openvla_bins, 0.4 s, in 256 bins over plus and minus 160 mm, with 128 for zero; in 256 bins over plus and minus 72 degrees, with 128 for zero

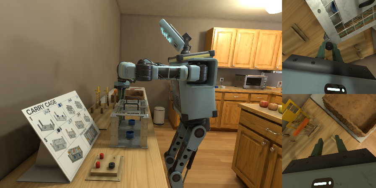R -84 -123 1537, -45 78 42, 56 -11 82, 40. L -147 26 1153, -4 98 18, -69 10 -71, 22. Base. Camera 1270, 5 -98 -17

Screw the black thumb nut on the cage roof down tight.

128 128 128 128 128 128 94 127 128 128 128 132 129 0 128 128 128
